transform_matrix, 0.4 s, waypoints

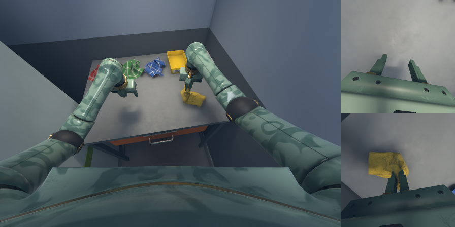R 571 -100 894, 0 2 -100, 9 100 2, 8. L 522 222 895, 25 1 -97, 4 -100 0, 60. Base. Head 0 60. Camera 123 0 1384, 50 0 -87, 0 -100 0
right matrix: -0.996 0.091 0.001 0.571 0.091 0.996 0.018 -0.100 0.000 0.018 -1.000 0.894; gripper: 0.008
left matrix: 0.967 0.037 0.251 0.522 0.035 -0.999 0.010 0.222 0.252 -0.001 -0.968 0.895; gripper: 0.060
base: 0.000 0.000 0.000
head: -0.001 1.049

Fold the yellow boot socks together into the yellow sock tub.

right matrix: -0.995 0.100 0.000 0.571 0.100 0.995 0.022 -0.102 0.002 0.022 -1.000 0.893
